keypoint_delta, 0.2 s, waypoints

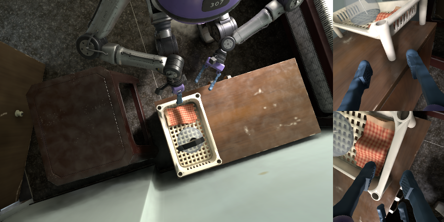R 56 1079 139, 11 91 -40, -32 41 85, 44. L 189 1159 208, -46 31 -83, -88 0 48, 60. Camera 1220, 1 100 6, 100 -1 0

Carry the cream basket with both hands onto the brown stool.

R499504497499500501504500503 L500499500
